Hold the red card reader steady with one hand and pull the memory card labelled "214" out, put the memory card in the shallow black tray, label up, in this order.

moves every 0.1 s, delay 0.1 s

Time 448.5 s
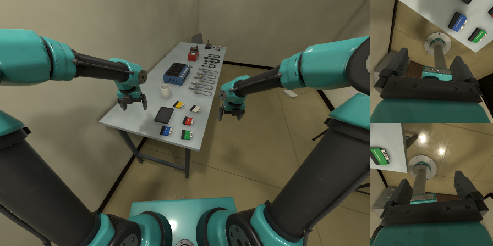C550 R558629364500600499600500505094 L435613367500600500600500504094

hold
R496502504500498500500 L506504505501503499500
R490506509500495500500 L514511512502508498500
R484510515500492500500 L522518519503513496500
R481511517501490501500 L527521522503515495500
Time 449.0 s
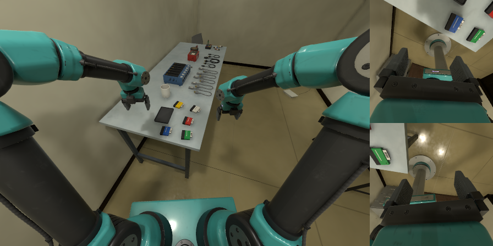C550 R553632369500600500599500514094 L442618373505600503599496490094

R480512518501489501500 L529523524504517495500
R480512518501489500500 L528523522504517495500
R480513518501488500500 L527522522504517494500
R482513517501488501500 L527521520504517494500
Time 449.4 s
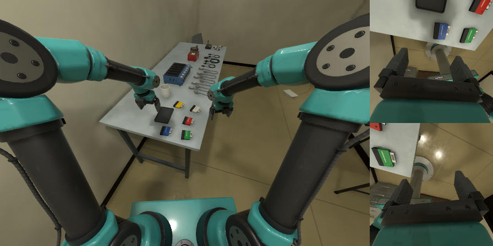C550 R545637376500600501596500529094 L453627381512599506594490468094

R483512516500489501500 L526520519505517495500
R483512515500489500500 L524519518505517495500
R483513514501489500500 L524519518504517494500
R484512513501489501500 L523519516504517494500
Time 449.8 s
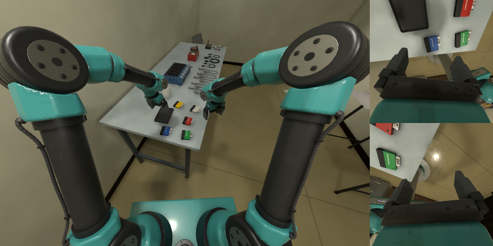C550 R538642382499600501589500545094 L464635390522597508582486444094

R485511513501489501500 L522518515504517494500
R485512513501489501500 L522518514504517495500
R487512512501489500500 L521517513505517495500
R487512511501489500500 L520517512505517494500
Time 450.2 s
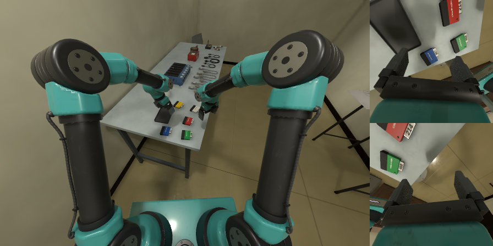C550 R531647388498600502581501559094 L473643396531595507564484424094

R488512510500489500500 L518516511504517494500
R488512510500489501500 L518516510504517495500
R489512509501489501500 L517515509504517495500
R489511508501489500500 L516514508504517494500
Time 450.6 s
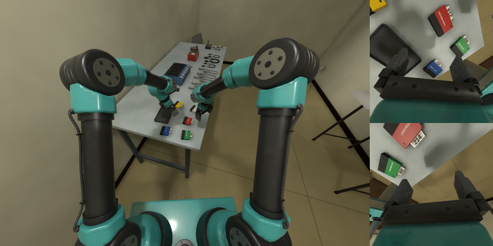C550 R526653392497600502568501573094 L482651400541591503538486409094

R490511508501489500500 L515514507504517494500
R491511507501489501500 L514513506504517495500
R492512506500489501500 L514513504504517495500
R492512506500489500500 L513512504504517495500
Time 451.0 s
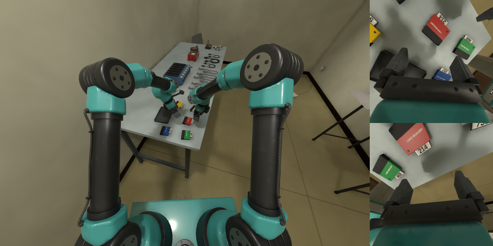C550 R522657395496600502557501582094 L487656403547588497515489402094

R493512505501489500500 L512511503504517495500
R494511504501489501500 L510511502504517494500
R494511503501489501500 L509511501504517494500
R494511503501489500500 L509511499504517495500
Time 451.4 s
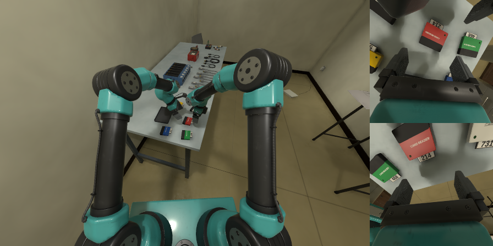C550 R519662397495600502542500591094 L492661403552584489489494401094

R496510502500490500500 L508508499504515495500
R497508502500492500500 L505507499503512496500
R498505501500495500500 L503504499502508498500
R499502500
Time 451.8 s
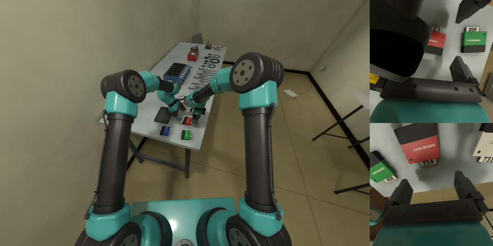C550 R518666397495600501531500595094 L495664403554582483470500404094

hold
hold
R499501500500500501466 L500501500500500500493
R495508500 L505508499
R492516501500499500465 L510516498500499500493
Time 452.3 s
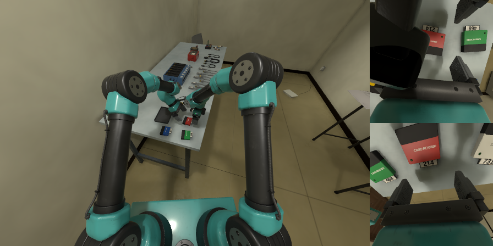C550 R518666397494600501530501595086 L495664403554582483470500405087

R493521501 L513520497
R495522500 L513520496
R498517500 L511515497
R499509500 L506508498
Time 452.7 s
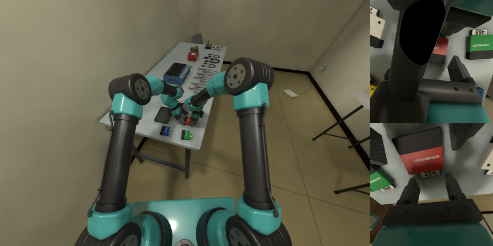C550 R515675398494600501529501596055 L500673401554582483471500404084

R500503500 L502503499
hold
L500500500
L500500500500500500477
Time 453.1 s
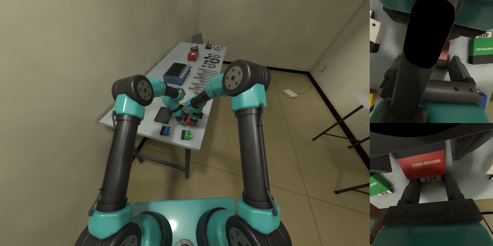C550 R515677398494600501530500596055 L501674401554582483471500404084

hold
hold
hold
hold
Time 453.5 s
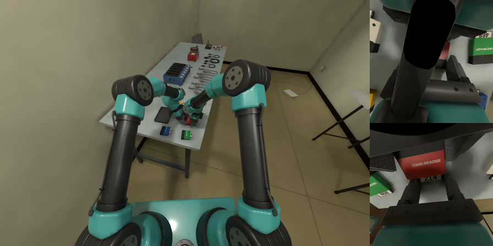C550 R515677398494600501530500596055 L501674401554582483471500404069

hold
R500501500500500500478
hold
R500500500
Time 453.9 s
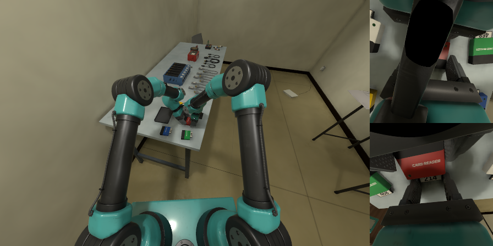C550 R515677398494600501530500595042 L501674401554582483470500404069

hold
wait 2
R501500500 L500501500
R503500499 L500502500
R507500498 L500503500
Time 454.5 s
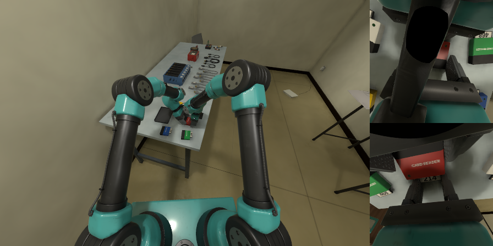C550 R515677398494600502530500596042 L502674401555582483470500404069

R510500497 L500503500500500500500
R513500496
R515500495500500499500 L498502501
R513499496 L498501501
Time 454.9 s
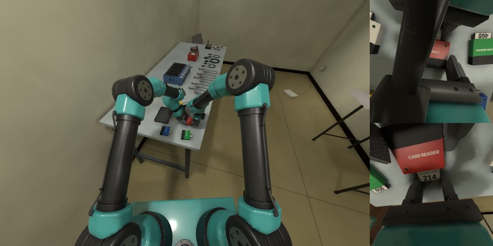C550 R520677396494600502530500596042 L502674401555582483470500404069

R510498496
R508495498 L500500500500500500515
R505491499
R503487499 L500499500
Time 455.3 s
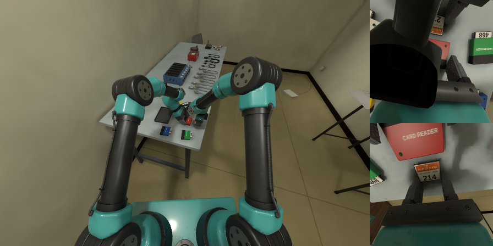C550 R523675395494600502529500596042 L501674401555582483470500404082

R501485500 L498498500
R495486502 L494492501
R487488504500499499500 L487485503
R476490508 L477477505500500500504
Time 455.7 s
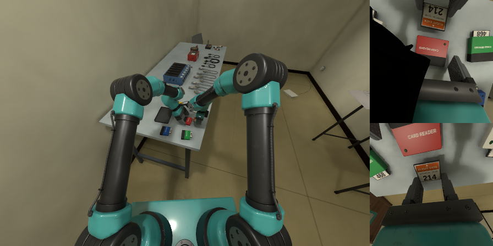C550 R520668396495600502529500596042 L497669402555582483470500404085

R463491513499498499500 L466471505
R454493515499498499500 L458470505
R451495516500499499500 L453473504
R451497517500499499500 L451477502500500500504
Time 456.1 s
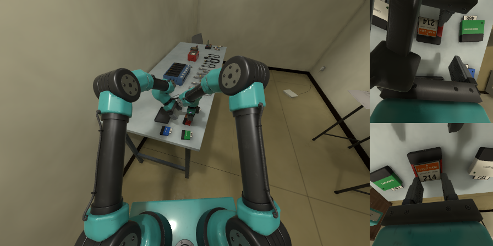C550 R500665403497600501527500596042 L479657404555582483471500404092

R451498517500498499500 L450481501
R451499516500498499500 L449484501
R452501516500499499500 L449485500
R452503516500499499500 L448487500
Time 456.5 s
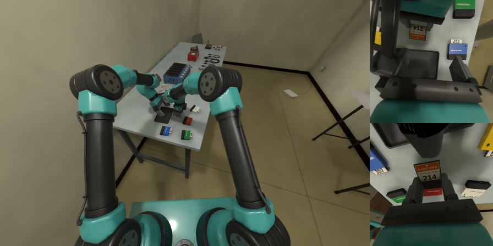C550 R482665409498600500525500597042 L460651404555582484471501404092

R454504516500499499500 L448489500
R461505514500499499500 L447490499
R472505510500499499500 L447491498
R483503505 L452493498
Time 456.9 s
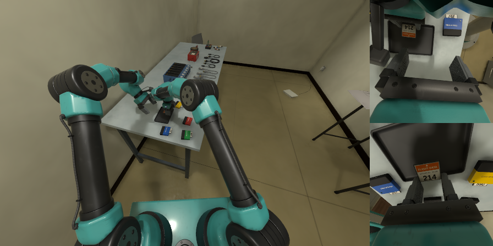C550 R465667414500600500523500597042 L437646404555582484471501404092

R491502503 L458494498
L470496499
L486499500
R500500500
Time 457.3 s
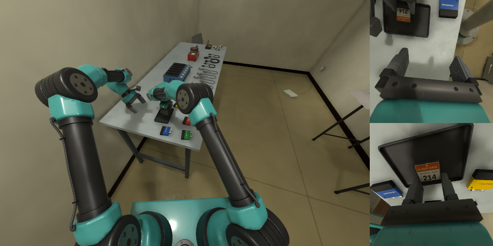C550 R463667415500600500523500597042 L424644403555582483470500404092

hold
hold
R499506499
R498512499
R498517499
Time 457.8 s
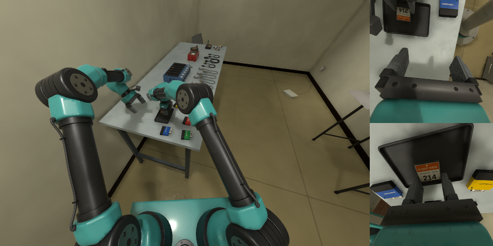C550 R462669415500600500523500597042 L424644403555582483470500404092

R498517499
R499514499
R500508500
R500504501
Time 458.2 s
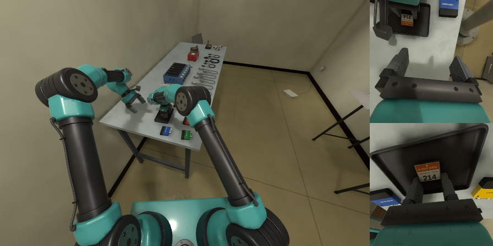C550 R462675414500600500523500597042 L424644403555582483470500404092

R500502500500500500510
R500501500
hold
hold
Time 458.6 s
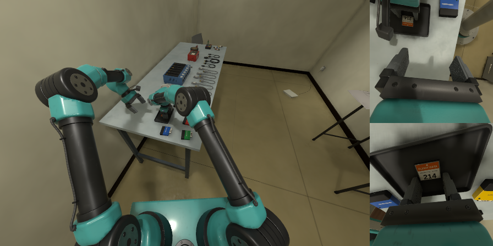C550 R462676414500600500523500597052 L424644403555582483470500404092

R500498500
R500489500
R501476499500500500506
R503462495
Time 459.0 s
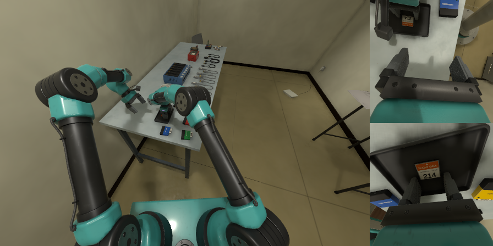C550 R462673414500600500523500597053 L424644403555582483470500404092

R505452489500500500519
R509450482
R512456477499500500527
R512469478
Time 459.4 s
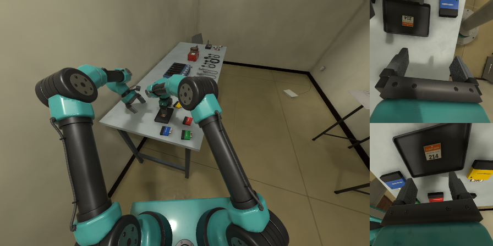C550 R466651407500600500523500597084 L424644404555582483470500404092

R509480482
R505490489
hold
L500500500
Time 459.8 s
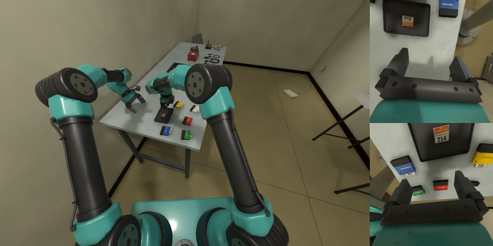C550 R468646402500600500523500597093 L424644403555582483470500404092

hold
hold
hold
hold
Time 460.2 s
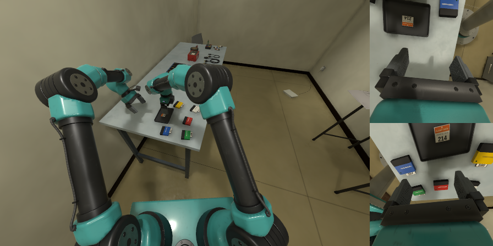C550 R468646402500600500523500597093 L424644403555582483470500404092

hold
hold
hold
hold
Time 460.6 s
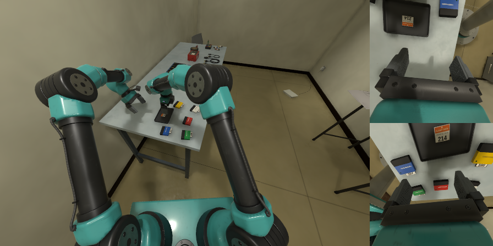C550 R468646402500600499523500597093 L424644403555582483470500404092

done
